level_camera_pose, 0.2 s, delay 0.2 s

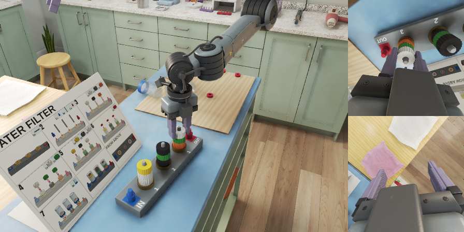R -470 286 1139, -44 88 -20, -42 0 91, 94. L 10 539 679, -1 100 0, -87 -1 -49, 38. Base. Camera 638, -1 58 82, 100 1 0
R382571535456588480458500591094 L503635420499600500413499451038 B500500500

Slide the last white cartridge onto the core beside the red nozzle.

L503635420499600500413499451055
